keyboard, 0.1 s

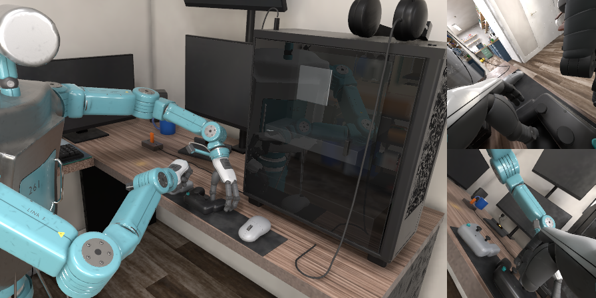R -98 518 1001, 23 81 54, 31 -59 75, 0, tips 21 44 81, 17 48 124, 6 44 74. L 16 575 999, -12 98 -16, -61 5 79, 61, tips 15 -9 124, 21 -84 125, 4 -85 125. Camera 602, 2 37 93, 100 -4 0

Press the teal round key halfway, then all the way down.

R> f3 w3 L> x20 thumb 0 -3 0 index 0 4 0 middle 0 4 0
